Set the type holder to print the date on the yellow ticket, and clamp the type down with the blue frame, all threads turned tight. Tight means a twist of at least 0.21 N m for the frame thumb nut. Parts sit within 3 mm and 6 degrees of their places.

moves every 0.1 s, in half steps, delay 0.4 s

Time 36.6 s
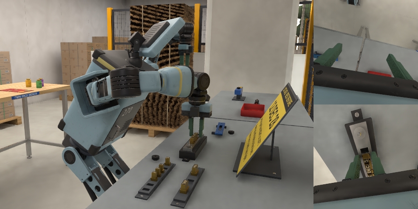C511 R540587523500600500593500464027e476529480 L540529664500600500534500594110e499490727

R479468460
R464476435
R455490417
R451498408e422514471
R448500406
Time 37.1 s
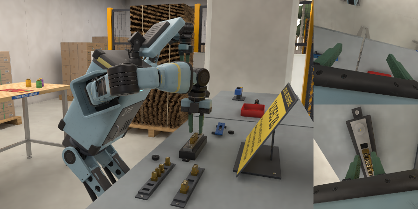C511 R540582522500600500593500464027e474526480 L540529664500600500534500594110e499490727

R448500406
R448502404
R448500404
R448500404
R450500406
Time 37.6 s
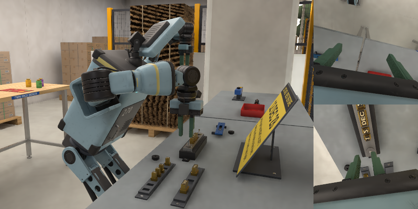C511 R526579497501600500593500464027e455530473 L540529664500600500534500594110e499490727

R450502406
R451508409
R452516413
R463524431
R479530460
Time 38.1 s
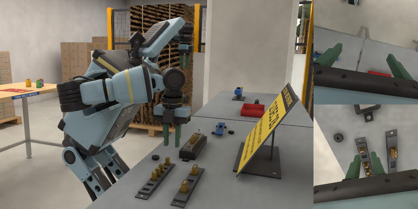C511 R514579473501600500593499464027e437537469 L540529664500600500534500594110e499490727

R492526484
hold
R500502500
hold
hold
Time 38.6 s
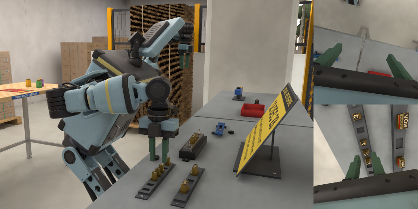C511 R503585453500600500593500464027e429542469 L540529664500600500534500594110e499490727

R501514502
R501528502
R500532500
R500528500
R500518500
hold
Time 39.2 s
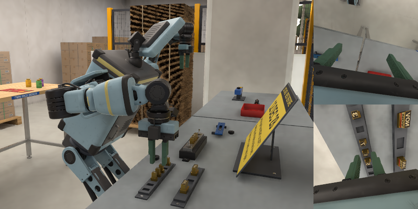C511 R503586453500600500593499464027e428543470 L540529664500600500534500594110e499490727

hold
R500500500500500500480
hold
hold
hold
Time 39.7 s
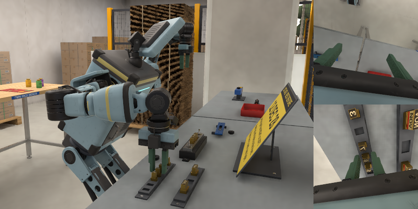C511 R503593453500600500593500464027e428544469 L540529664500600500534500594110e499490727

hold
R500500500500500500496
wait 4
R500486500e502488499 Le498500501
R500466500
R501436504
R505420511
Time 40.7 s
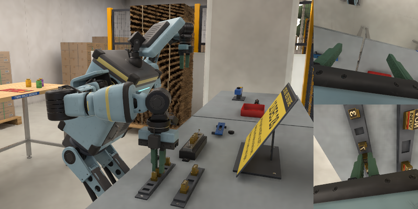C511 R503593453500600500593500464011e428544470 L540529664500600500534500594110e499490727

R519426532
R532446558501500502500
R541470578
R546488589
R549498592e542474503
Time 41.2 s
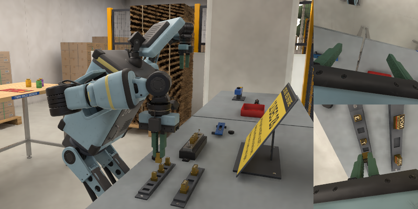C511 R503580454501600500593499464011e429541470 L540529664500600500534500594110e499490727

R550500594
R549500592
R549500592
R550500594
R549500592e567472519
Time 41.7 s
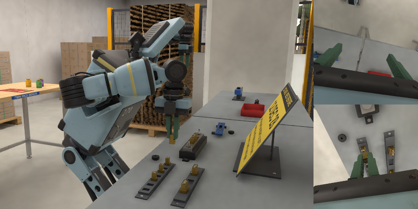C511 R516573477499600499593500464011e439534470 L540529664500600500534500594110e499490727

R551500592e568470523
R549498592e572472529
R549500592
R548504589
R537512571
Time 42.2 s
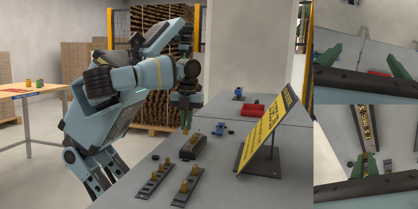C511 R528573501499600500593500464011e457528473 L540529664500600500534500594110e499490727

R525520549
R512528524
R503530503
R499528496
R499520496
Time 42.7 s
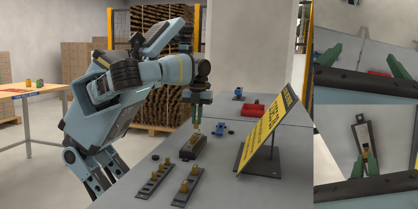C511 R541575526499600500593501464011e476523482 L540529664500600500534500594110e499490727

R499510498
hold
hold
R500506500
R499512498
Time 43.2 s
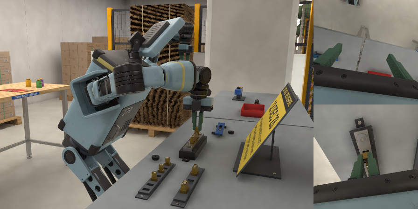C511 R542581527500600500593500464011e479526483 L540529664500600500534500594110e499490727

R499514498e498500499
R500514500
R501514502
R500516500
hold
hold
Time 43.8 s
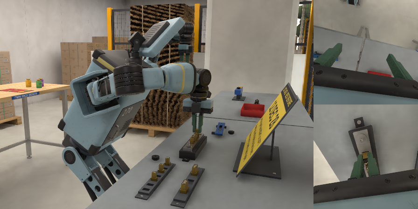C511 R542584526500600500593500464011e478527482 L540529664500600500534500594110e499490727

R500502500500500500516
hold
hold
hold
R500496500
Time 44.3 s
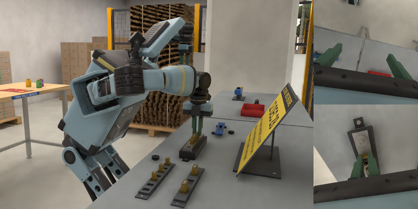C511 R542586527500600500593500464011e479527482 L540529664500600500534500594110e499490727

R500484500
R503470505
R517466526
R532472551500498500500
R548484572500496500500e561480550
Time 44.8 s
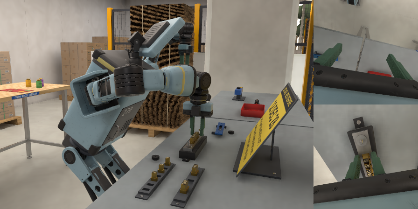C511 R542586527500600500593500464027e479527482 L540529664500600500534500594110e499490727

R558494586500496500531e570484562
R559500592500496500500e575492571
R559500592500496500500
R559500590499496498500
R559502590499496498500
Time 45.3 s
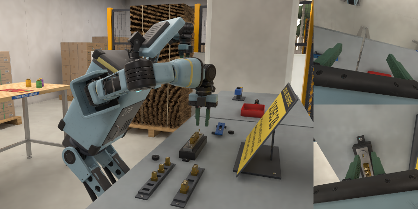C511 R550579539500600500594500466030e487523489 L540529664500600500534500594110e499490727

R559502592
R559506590500496500500
R554522581
R547536568501496498500
R530540542
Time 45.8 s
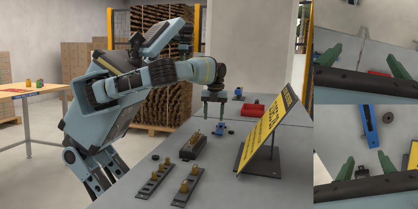C511 R564579562500600500595500469058e506523511 L540529664500600500534500594110e499490727

R512536515
R504522501
R500508500e500498500
Re498490501
hold
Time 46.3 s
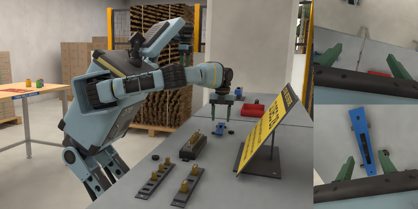C511 R577586582499600500596501472058e517529533 L540529664500600500534500594110e499490727

hold
R502516499
R502530499
R500538500
R499532498
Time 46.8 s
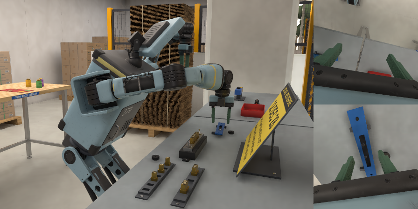C511 R577588582500600500596500472058e517529533 L540529664500600500534500594110e499490727

R499520498
hold
hold
R500500500500502500462
hold
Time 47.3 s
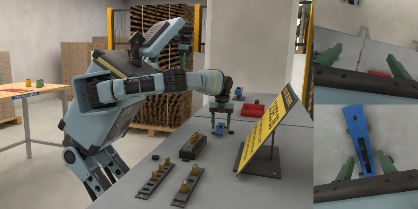C511 R578596582500600500596500472058e518533533 L540529664500600500534500594110e499490727

hold
hold
hold
hold
hold
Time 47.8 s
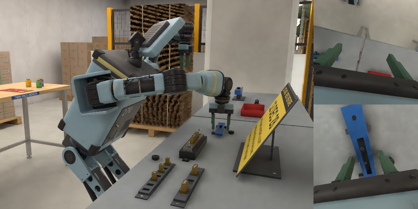C511 R578596582500600500596500471058e518533533 L540529664500600500534500594110e499490727

hold
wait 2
R500482500
R499460498
R497434495
R488418485
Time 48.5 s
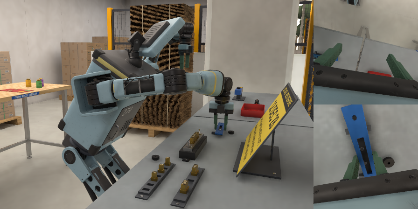C511 R578596582500600500596500471033e518533533 L540529664500600500534500594110e499490727

R472432458
R457460433500502500500
R446484415
R443494408501504502500
R440500406499504502500e441490410
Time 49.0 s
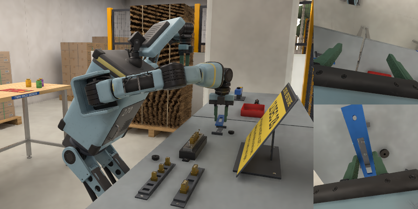C511 R577584580500600500596500471033e516527531 L540529664500600500534500594110e499490727

R440500404499504502500e436492415
R440500404501504502500e431498417
R441500404
R440502404500504500500
R440502406
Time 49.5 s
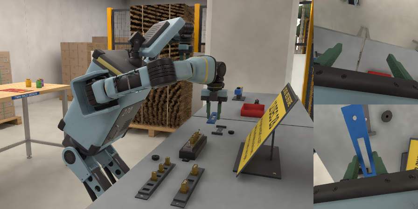C511 R563578558501600500595499469033e504522507 L540529664500600500534500594110e499490727

R443502408499504502500
R446504415e426510453
R458510437
R475514461500502500500
R489510482
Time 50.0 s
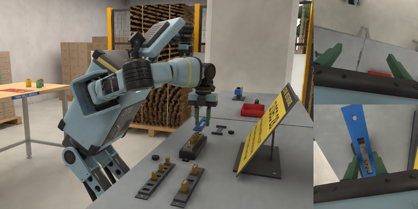C511 R548578534501600500594499466033e483524486 L540529664500600500534500594110e499490727

hold
hold
R502502501
R504506501
R504510499
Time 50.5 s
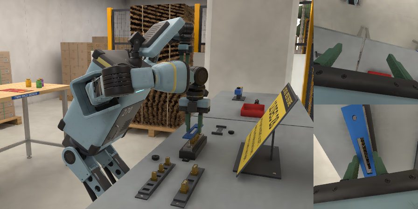C511 R537581517500600500593500464033e470527478 L540529664500600500534500594110e499490727

R504510499
R502512499
R502514501
R501516502
R500518500
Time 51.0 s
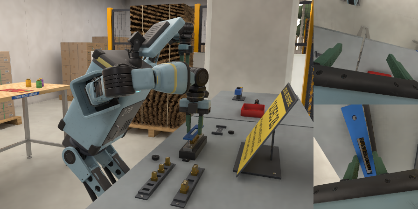C511 R538582517500600500593500464033e471527478 L540529664500600500534500594110e499490727

R500516500
R500512500
R500508500
hold
hold
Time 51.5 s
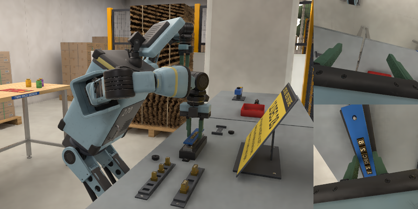C511 R538586517500600500593500464033e471529478 L540529664500600500534500594110e499490727

R500502500500500500513
hold
hold
hold
R500490500
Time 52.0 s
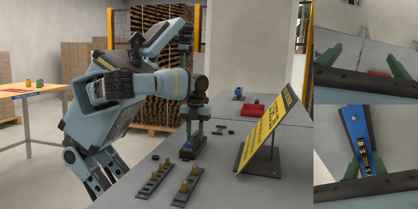C511 R538588517500600500593500464033e471530478 L540529664500600500534500594110e499490727

R500474500
R492460494500498500500
R477456483500492500500e471482493
R453466469500484500500
R425484451500476500500
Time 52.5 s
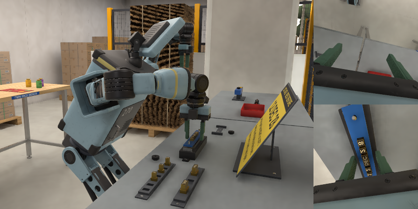C511 R538587517500600500593500464046e471530478 L540529664500600500534500594110e499490727

R409496439500470500500
R407500436499468502500
R407502438499468502500
R409506439500470500500
R422520448500476500500
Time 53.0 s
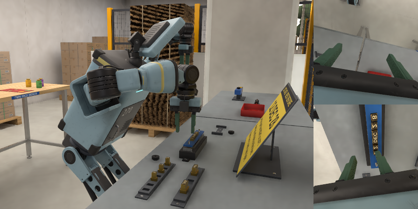C511 R528579510501600500597499475046e459529474 L540529664500600500534500594110e499490727

R448540466499484502500
R475550482499490502500
R492548494
R499534498
R500514500
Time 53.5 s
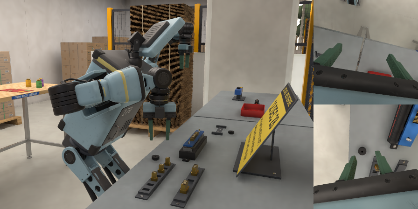C511 R502582493501600500600499504046e431540469 L539529664500600500534500594110e499490727

hold
hold
hold
R500514500
R500528500
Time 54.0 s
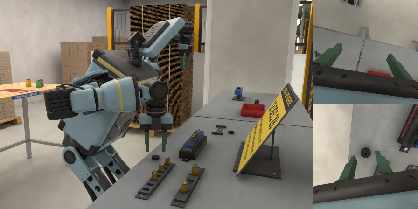C511 R500590491500600500600500507046e427543470 L540529664500600500534500594110e499490727

R499534498
R499532498500502500500
R500520500
hold
R500500500
R500500500500500500469
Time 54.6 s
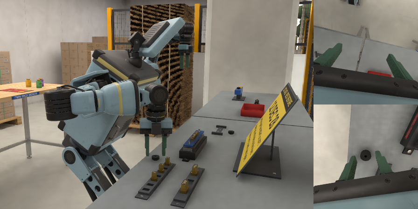C511 R500595491500600500600500507046e426544470 L540529664500600500534500594110e499490727

hold
hold
hold
hold
hold
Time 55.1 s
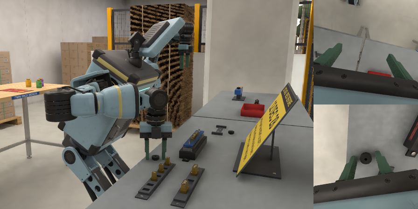C511 R500598491500600500600500506041e426545470 L540529664500600500534500594110e499490727

R500484500500496500500
R500466500500494500500
R500440500500490500500e504480501 Le500500500
R504418499500484500500
R522414505500470500500
R542426510501458502500
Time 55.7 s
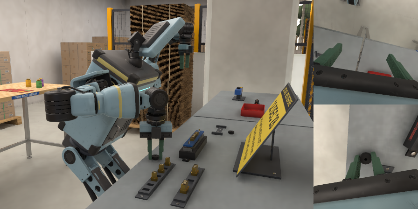C511 R500597491500600500600500507026e426545470 L540529664500600500534500594110e499490727

R568450515501444502500
R588474518500434500500
R596490520500432500500e592468511
R590498520500438500500e587470516
R568500515499452498500
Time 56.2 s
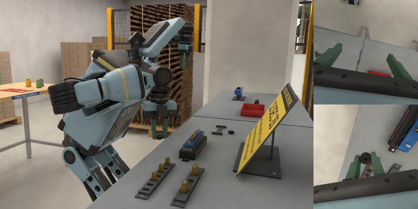C511 R504579492500600500597500525026e433538470 L539529664500600500534500594110e499490727

R544500509499470498500
R519502503499486498500
R506500500
hold
hold
